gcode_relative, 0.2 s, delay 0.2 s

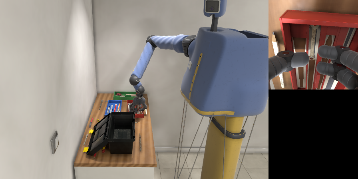R 389 -582 36, -1 -33 -94, 100 -5 1, 12, tips 0 -18 159, 15 17 160, -15 17 160. Base. Camera 718 1294 1061, -14 -91 -39, -99 15 1

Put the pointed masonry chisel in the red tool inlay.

G91 G1 X0.0 Y3.5 Z16.3 A2.2 B0.1 C0.0 S21.6
M100 (thumb) 0.0 -6.5 1.0
M100 (index) 0.0 7.4 0.1
M100 (middle) 0.0 6.9 0.1
